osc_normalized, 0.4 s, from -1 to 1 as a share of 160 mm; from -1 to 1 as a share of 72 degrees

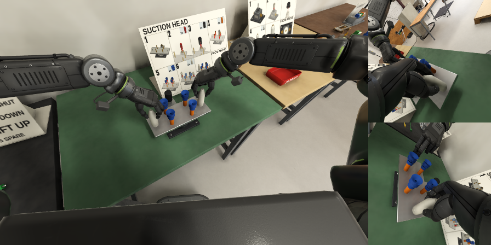R 502 -101 120, 0 0 -100, 23 97 0, 18, tips 10 26 104, 21 56 105, 4 55 105, -8 36 47, -18 35 43. L 415 90 120, 0 1 -100, 1 100 1, 23, tips 17 -24 104, 20 -60 106, 6 -59 106, -9 -36 47, -18 -35 43. Base. Camera 124 -6 508, 54 -4 -84, -7 -100 0

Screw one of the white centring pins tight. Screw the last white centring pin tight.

[0.000, 0.000, 0.000, 0.000, 0.000, 0.000, 0.94, 0.000, 0.000, 0.000, 0.000, 0.000, 0.000, 0.000, 0.000, 0.000, 0.000, 0.000, 0.000, 0.000, 0.000, 0.000, -0.008, -0.002, 0.001, -0.003, 0.006, 0.469, 0.87, -0.011, -0.084, -0.026, -0.004, 0.057, -0.014, -0.002, 0.048, -0.016, -0.001, 0.010, 0.033, -0.001, 0.003, 0.022, 0.000, 0.000, 0.000]
